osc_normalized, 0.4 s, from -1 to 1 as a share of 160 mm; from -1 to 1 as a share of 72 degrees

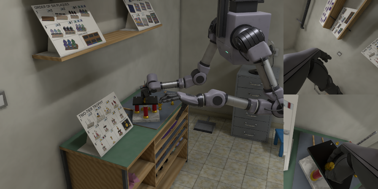R 514 -392 179, 0 1 -100, 36 -93 -1, 19, tips 14 28 124, 22 63 125, 5 62 124, -11 40 64, -27 38 58. L 420 286 427, 76 4 -65, -65 20 -73, 96, tips 15 12 123, 26 -105 124, 5 -106 125, -16 -106 122, -40 -102 103. Base. Camera 565 1410 975, -1 -92 -38, -100 3 -4

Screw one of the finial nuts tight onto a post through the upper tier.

[-0.003, -0.009, 0.001, 0.002, 0.002, -0.640, 0.89, -0.026, -0.159, 0.070, 0.009, 0.081, 0.029, 0.000, 0.067, 0.032, 0.000, 0.000, 0.000, 0.000, 0.000, 0.002, 0.000, 0.000, 0.000, 0.000, 0.000, 0.000, -1.00, 0.000, 0.000, 0.000, 0.000, 0.000, 0.000, 0.000, 0.000, 0.000, 0.000, 0.000, 0.000, 0.000, 0.000, 0.000, 0.000, 0.000, 0.000]
